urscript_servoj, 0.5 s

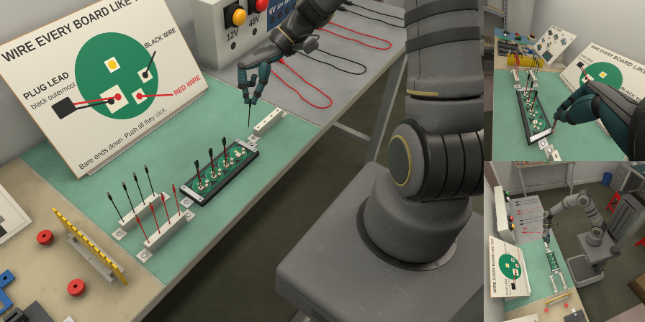R joints 45 30 13 105 50 64 -95, 441 -75 140, -16 39 -91, 78 62 13, 0, tips 13 33 105, 13 46 106, 6 37 55. Torso joints 534. Base. Camera 18 404 635, 47 -49 -73, -75 -66 -4
servoj([0.7785, 0.5283, 0.2272, 1.8333, 0.8651, 1.1092, -1.6587])
rq_move(255)
set_thumb([0.013, 0.033, 0.105])
set_index([0.013, 0.046, 0.106])
set_middle([0.006, 0.037, 0.055])
set_torso([0.534])
set_base([0.000, 0.000, 0.0000])

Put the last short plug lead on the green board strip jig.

servoj([0.7817, 0.2475, 0.2674, 2.2609, 1.3181, 0.6896, -1.4940])
set_thumb([0.014, 0.041, 0.103])
set_index([0.015, 0.038, 0.104])
set_base([0.000, 0.000, 0.0001])
